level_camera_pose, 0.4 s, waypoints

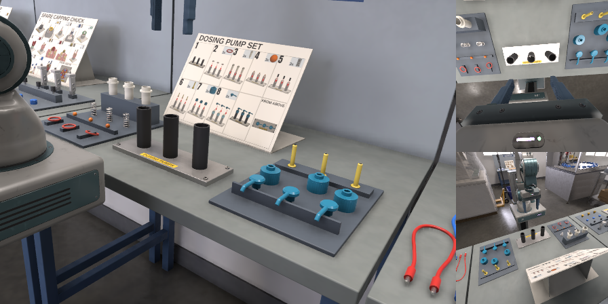R -113 43 812, -1 100 -2, 82 0 -57, 76. Base. Camera 339, 3 36 93, 100 -8 0
R472511453499600498582500443076 B500500500

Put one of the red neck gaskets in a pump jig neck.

R447534467492599489582501443043
